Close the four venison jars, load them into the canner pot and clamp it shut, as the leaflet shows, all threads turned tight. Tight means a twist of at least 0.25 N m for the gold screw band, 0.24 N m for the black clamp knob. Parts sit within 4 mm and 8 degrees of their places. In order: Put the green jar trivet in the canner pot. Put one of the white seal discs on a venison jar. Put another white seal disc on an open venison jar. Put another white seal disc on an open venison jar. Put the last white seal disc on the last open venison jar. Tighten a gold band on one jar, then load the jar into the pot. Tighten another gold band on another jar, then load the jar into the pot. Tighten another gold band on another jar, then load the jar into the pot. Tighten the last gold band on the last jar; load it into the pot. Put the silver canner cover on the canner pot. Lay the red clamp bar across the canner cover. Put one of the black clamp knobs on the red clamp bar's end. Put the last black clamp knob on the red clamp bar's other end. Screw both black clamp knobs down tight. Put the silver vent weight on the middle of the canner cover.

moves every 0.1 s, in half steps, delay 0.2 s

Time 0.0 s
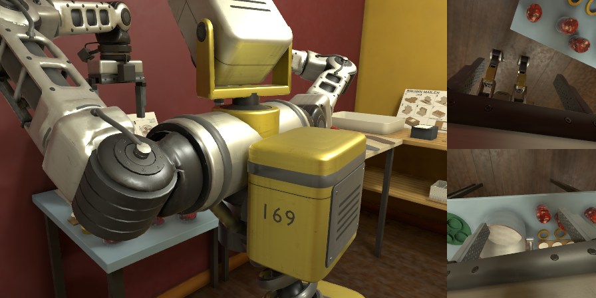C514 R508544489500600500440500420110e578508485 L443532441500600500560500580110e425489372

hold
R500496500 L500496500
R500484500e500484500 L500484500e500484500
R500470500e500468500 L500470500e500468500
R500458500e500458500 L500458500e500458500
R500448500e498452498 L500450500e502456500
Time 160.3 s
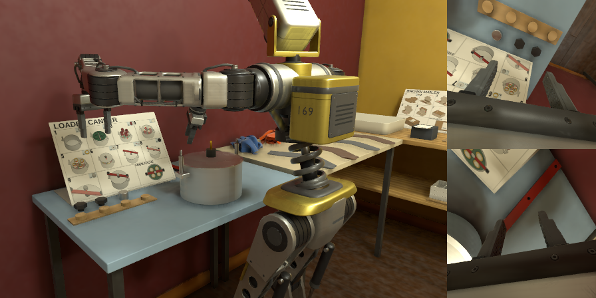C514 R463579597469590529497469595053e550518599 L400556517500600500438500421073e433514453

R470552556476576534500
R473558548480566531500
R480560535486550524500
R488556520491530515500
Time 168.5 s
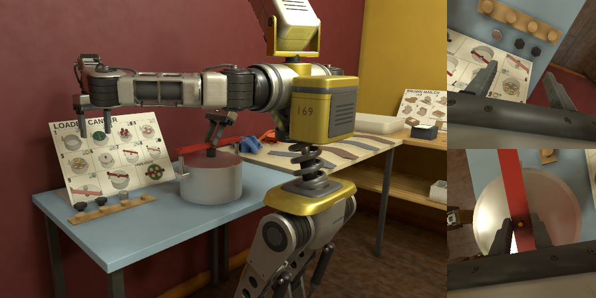C514 R490570545464587466431500573030e567524607 L400556517500600500438500421073e433514454

R500504500
R500502500
R502498500
R502498500
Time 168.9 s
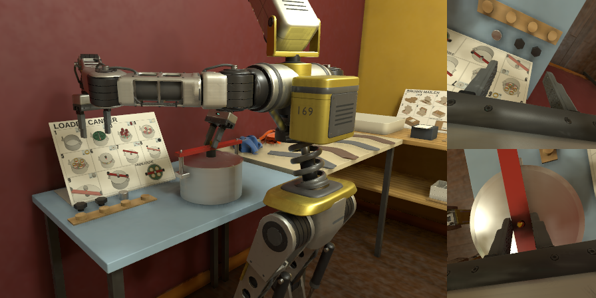C514 R489572545463587466431500573030e567525607 L400556517500600500438500421073e433514454

hold
hold
R500502500500500500518
hold
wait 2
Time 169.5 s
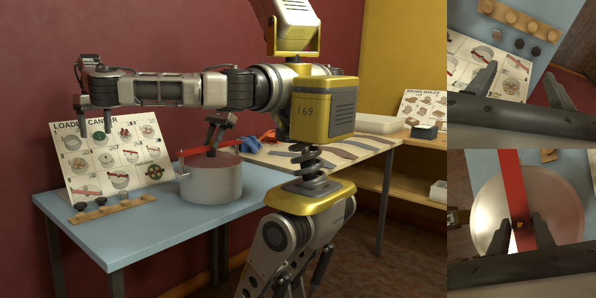C514 R489572545463587466431500573048e567525607 L400556517500600500438500421073e433514454

R502498500 L500502500
R502494500 L500506500500498500500
R501482504500500498500 L500520500500490500484
R500466512502500498500 L498540502500478500500
R501458531505500497500 L497562504500466500500
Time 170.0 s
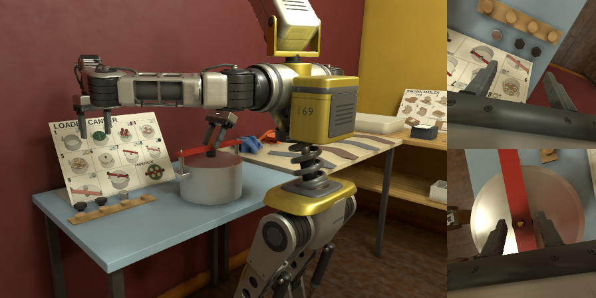C514 R490571545464587466431500573048e568524607 L400558517500600500441500419071e433515453

R506460558508500491500 L497582506500456500500e499522504
R508468583510500488500 L497592506500450500500
R510480601513500486500 L497598506500446500500
R511488612513500486500 L497600506500446500500
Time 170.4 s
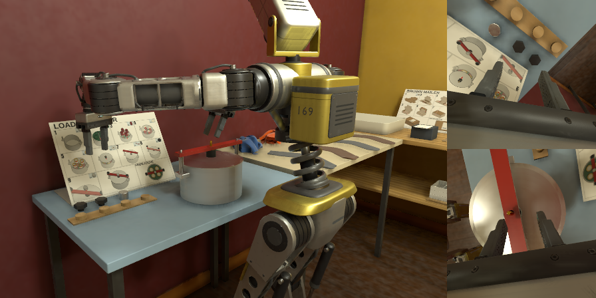C514 R491562557469590471431500573048e571518608 L400575518500600500469500405057e433520454

R510488617515500486500 L497598508500448500500
R512490618515500484500e510476502 L497586506502454500500
R512490618515500482500e498476500 L497568504502462500500
R512490616515500484500e494478497 L498546502500474500500
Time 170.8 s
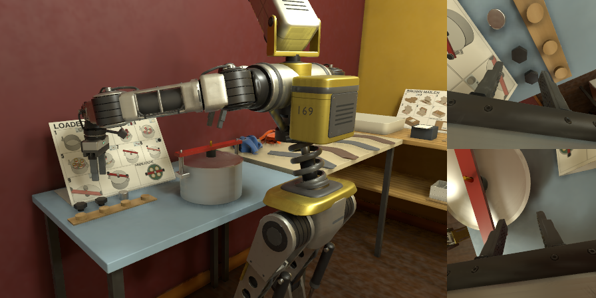C514 R493560583479596480431500573048e575514609 L399597519500600500508500400057e434529457

R510492616515500484500 L499526504500488500500e501512506
R510490616515502484500 L500510502500494500500
R510486614517500487500
R510492601515500486500
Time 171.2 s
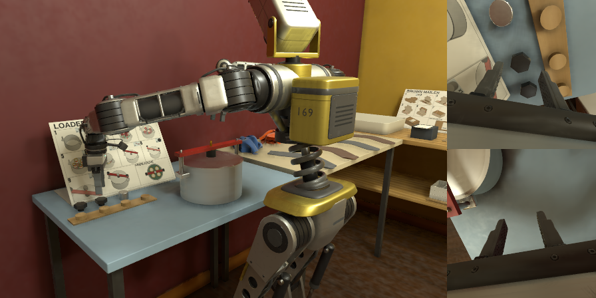C514 R496557608491599491431501573048e572509608 L398603520500600500522500402057e435531459

R506494580512500488500
R504496556510500492500
R503498531
R500498512
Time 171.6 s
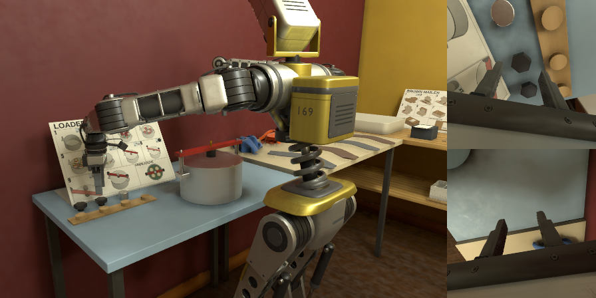C514 R498556627500600499431500573048e567507607 L399603519500600500522500402057e435532459

R499500504
hold
hold
L500508500
L500520500
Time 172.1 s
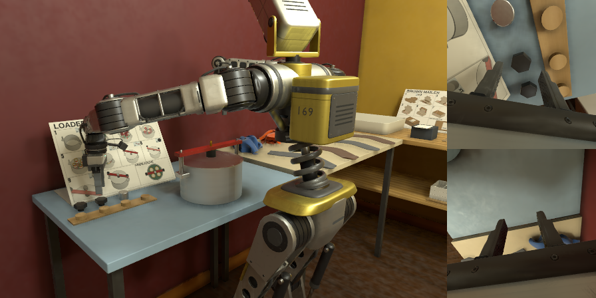C514 R498556628500600500431500573048e566507606 L399604519500600500522500402057e435532459

L500542500
L500558502
L500548502
L500528500
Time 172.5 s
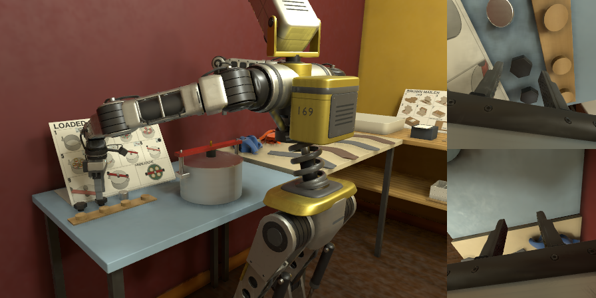C514 R498556628500600500431500573048e566507606 L399612520501600500522500402057e436535462

L500510500
hold
hold
L500500500500500502460
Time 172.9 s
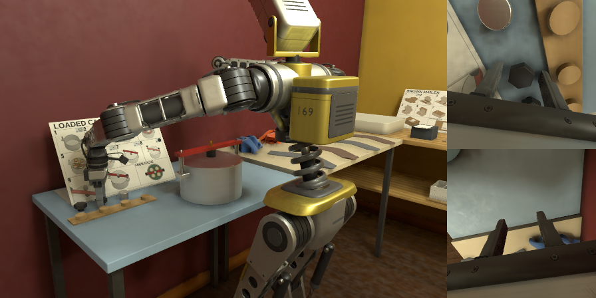C514 R498556628500600500431500573048e566507606 L399616520500600500522500402057e436537463

L500500500500498502460
L500500500500498500460
L500500500500500500490
L500500500500502500490
L500500498500500500490
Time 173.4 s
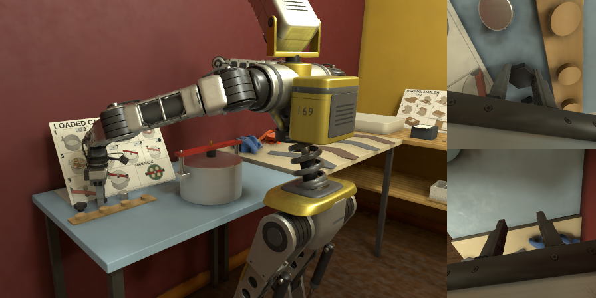C514 R498556628500600500431500573048e566507606 L399616520500600500523500403033e436537463

hold
hold
hold
hold
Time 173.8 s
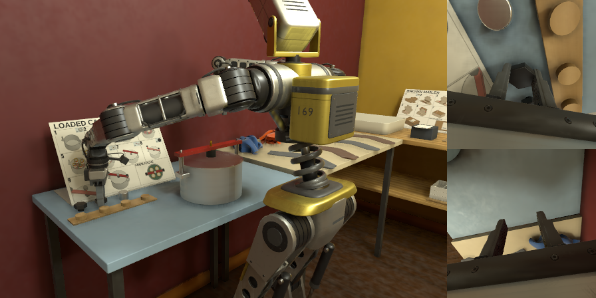C514 R498556628500600500431500573048e566507606 L399616520500600500522500403033e436537462

hold
L502496502
L509492506
L525476510
L542460518
L558444527
L572432531
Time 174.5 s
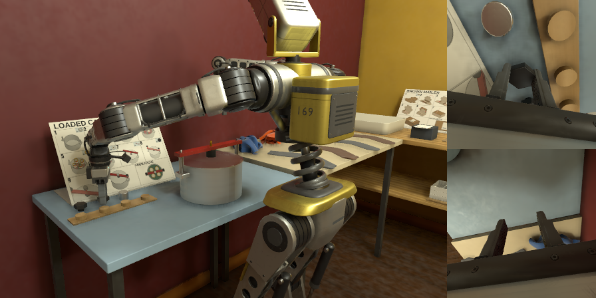C514 R498556628500600500431500573048e566507606 L402612521499600500522500403033e436535460

L582426533e492466497
L583424535e493466505
L583422535
L585422535
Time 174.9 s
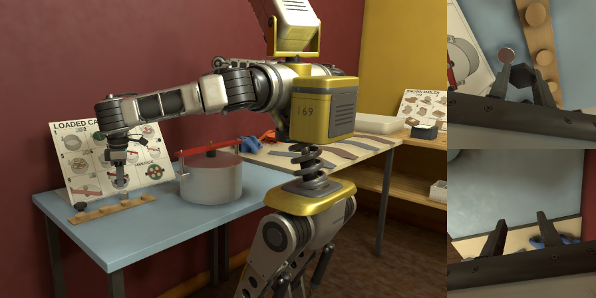C514 R498556628500600500431500573048e566507606 L419597528499600501522501403033e434528459

L585422537
L585424537
L585424537
L583426535
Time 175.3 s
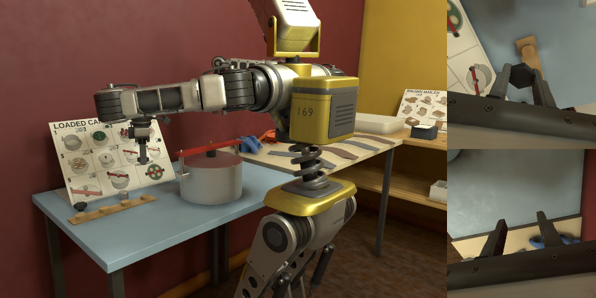C514 R498556628500600500431500573048e566507606 L437579536499600501522501403033e434524465

L587434536
L593446539
L598464544e518478572
L604478545
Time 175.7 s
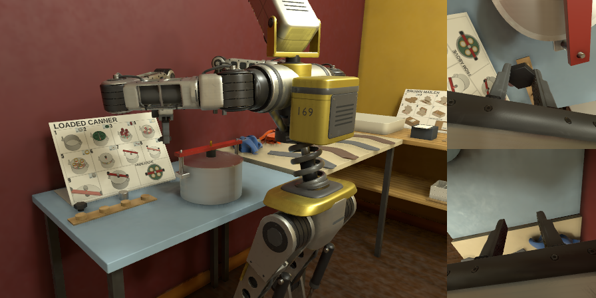C514 R498556628500600500431500573048e566507606 L456564544499600500522501403033e435519478

L608488546
L608492546
L607494547
L609494548
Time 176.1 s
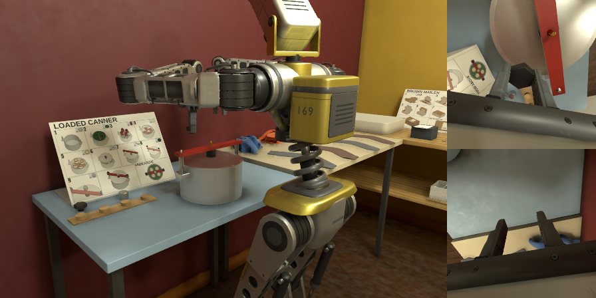C514 R498556628500600500431500573048e566507606 L480559554499600500522500403033e443516496

L608494546e563486578
L600492542
L583494535
L564498528
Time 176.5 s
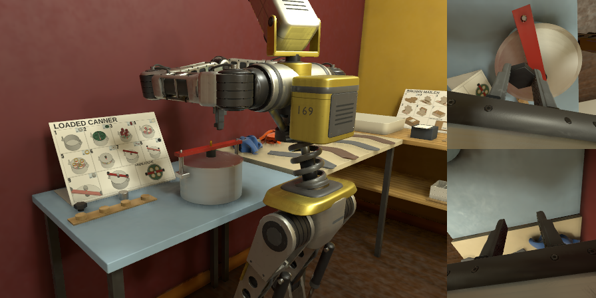C514 R498556628500600500431500573048e566507606 L504558564499600500522500403033e457514514

L540498517
L519498507
hold
hold
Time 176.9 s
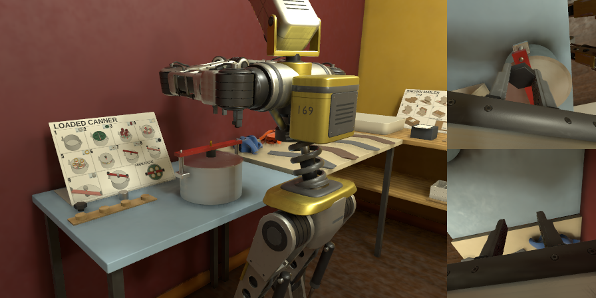C514 R498556628500600500431500573048e566507606 L516557569500600500522500403033e464513520

hold
L498506500
L498514500
L494530499
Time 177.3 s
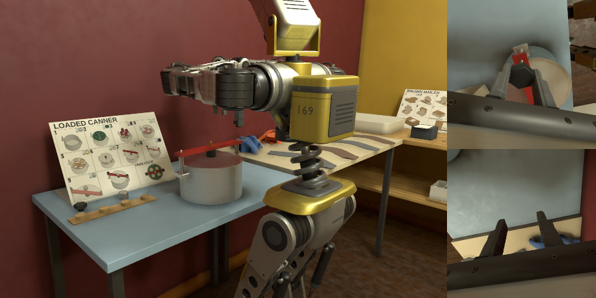C514 R498556628500600500431500573048e566507606 L516558569500600500522500403033e464513520

L492544497
L494542499
L496532499
L498520500
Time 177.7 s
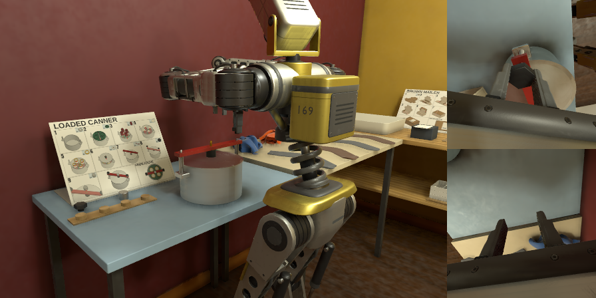C514 R498556628500600500431500573048e566507606 L515566569500600500522500403033e463518519

L500512500
L500506500
hold
hold
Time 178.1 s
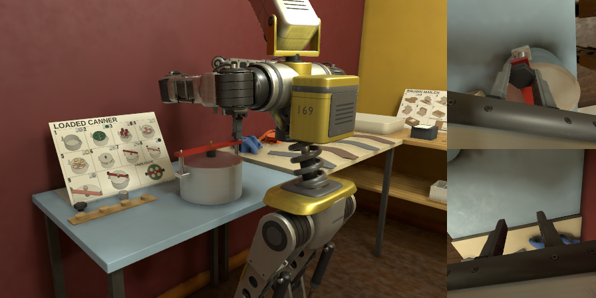C514 R498556628500600500431500573048e566507606 L515569569500600500522500403033e463520519

L500502502500500500517
hold
hold
hold
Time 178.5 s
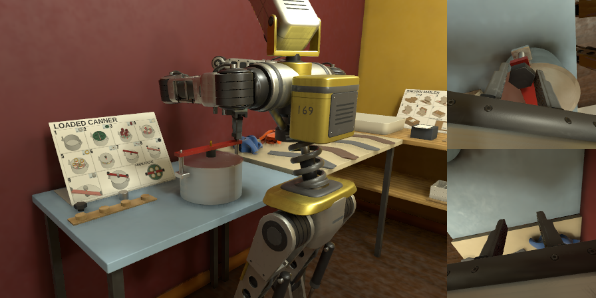C514 R498556628500600500431500573048e566507606 L515569569500600500522500403050e463520519

L500496498
L500492498
L498478500
L496458499500496500500
L485448493500488500508
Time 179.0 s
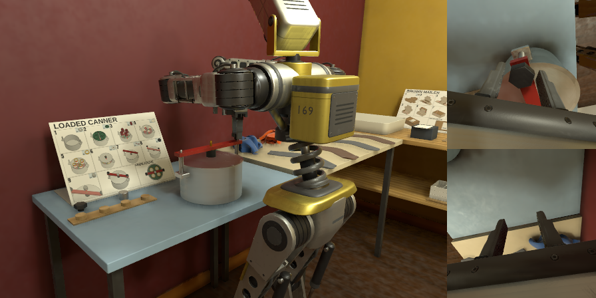C514 R498556628500600500431500573048e566507606 L515567569500600500522500403050e463519519

Re498500500 L468448486500478500500e477468482
L448466474500466500500
L425494464500458500500
L408516457500454500500
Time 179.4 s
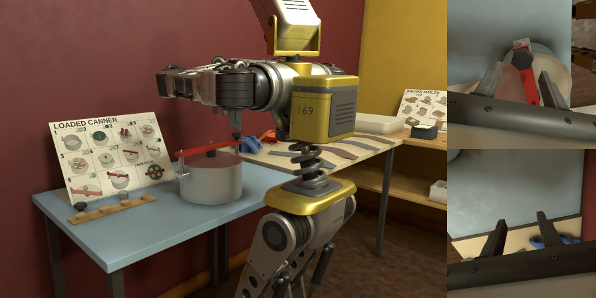C514 R498556628500600500431500573048e566507606 L509557567500600500535500406058e458513515

L401528454500452500500
L399532452500450500500
L397534451498450500500
L397534451498450500500e457512411
